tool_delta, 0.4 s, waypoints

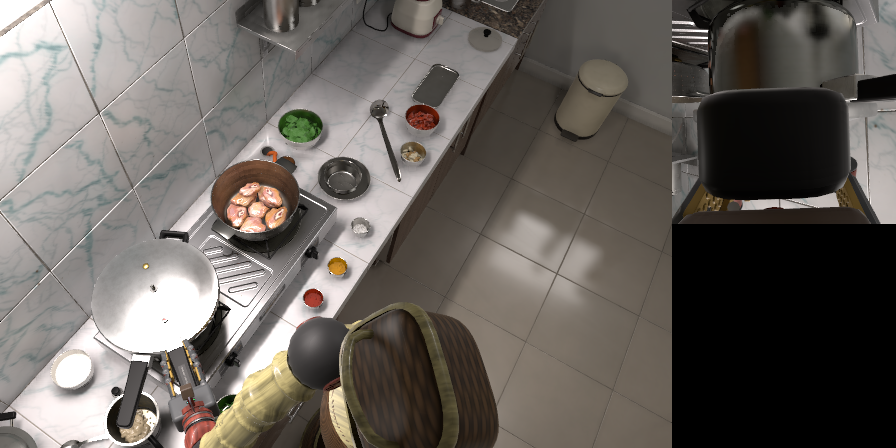R -305 1305 427, -41 33 85, -90 0 -43, 41. Base. Camera 1618, 4 85 52, 100 -4 0

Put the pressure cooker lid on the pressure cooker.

R497526502516499506490 B500500500
